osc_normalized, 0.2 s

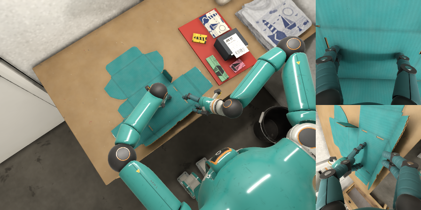R 410 -82 119, 56 23 -80, -75 -28 -60, 63, tips 0 -41 146, 12 40 147, -12 40 147. L 508 28 16, 0 0 -100, 1 -100 0, 126, tips 0 75 146, 12 -75 147, -12 -74 147. Base. Camera 289 199 1112, 20 -15 -97, -61 -79 0

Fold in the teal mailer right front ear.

[-0.010, 0.010, 0.004, 0.018, -0.002, 0.098, -0.01, 0.000, 0.000, 0.000, 0.000, 0.000, 0.000, 0.000, 0.000, 0.000, 0.026, -0.001, 0.000, 0.000, 0.000, 0.000, -0.86, 0.000, 0.000, 0.000, 0.000, 0.000, 0.000, 0.000, 0.000, 0.000, 0.000, 0.000, 0.000]
